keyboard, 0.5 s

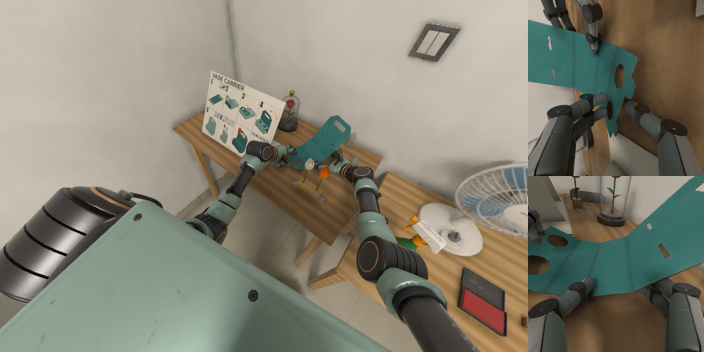R 274 616 552, -32 44 84, 88 -19 44, 59, tips 0 -39 145, 12 37 147, -12 36 146. L 116 605 545, 57 67 47, -52 74 -42, 23, tips 0 21 145, 12 -19 146, -12 -19 146. Base. Head 29 54. Camera 638, 0 81 59, 100 0 0

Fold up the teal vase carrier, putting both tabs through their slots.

R> x1 L> x12 thumb 0 -7 0 index 0 6 0 middle 0 7 0
